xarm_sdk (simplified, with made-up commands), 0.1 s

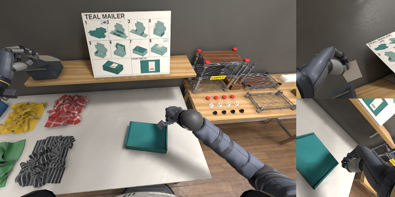R 426 -108 183, 0 0 -100, 97 23 0, 0, tips 14 42 124, 21 52 126, 4 51 125, -13 51 122, -28 53 109. L 572 467 472, 90 -24 -35, -37 -4 -93, 0, tips 15 -42 124, 24 -52 125, 7 -52 125, -10 -43 56, -22 -42 51. Base. Head 0 50. Camera 126 0 736, 64 0 -77, 0 -100 0
right.set_servo_cartesian([425.8, -108.2, 183.3, 180.0, -0.1, 103.5])
right.set_gripper_position(0)
right.move_thumb(14.4, 42.1, 124.5)
right.move_index(21.3, 51.7, 126.0)
right.move_middle(4.1, 51.4, 124.8)
right.move_ring(-12.5, 50.7, 122.0)
right.move_little(-27.8, 52.9, 109.4)
left.set_servo_cartesian([572.3, 467.5, 471.7, -110.9, -7.4, -102.0])
left.set_gripper_position(0)
left.move_thumb(15.5, -41.5, 123.5)
left.move_index(24.2, -52.5, 125.2)
left.move_middle(7.1, -51.6, 125.1)
left.move_ring(-10.0, -43.1, 55.8)
left.move_little(-22.0, -41.7, 50.8)
base.move(0.0, 0.0, 0.0)
head.move(0.0, 50.4)

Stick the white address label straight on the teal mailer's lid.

right.set_servo_cartesian([437.9, -99.1, 194.2, 180.0, -0.1, 100.5])
right.set_gripper_position(4)
right.move_thumb(15.4, 45.1, 122.5)
right.move_index(21.0, 47.9, 124.8)
right.move_middle(4.2, 51.4, 125.3)
right.move_ring(-12.5, 50.6, 122.0)
right.move_little(-27.7, 52.9, 109.4)
left.set_servo_cartesian([552.5, 419.2, 454.9, -109.4, -7.1, -103.7])
left.move_thumb(17.0, -55.8, 117.4)
left.move_index(21.2, -44.3, 121.7)
left.move_middle(5.3, -43.5, 121.1)
left.move_ring(-10.2, -43.3, 55.7)
left.move_little(-21.6, -41.7, 50.7)
head.move(-0.1, 50.3)
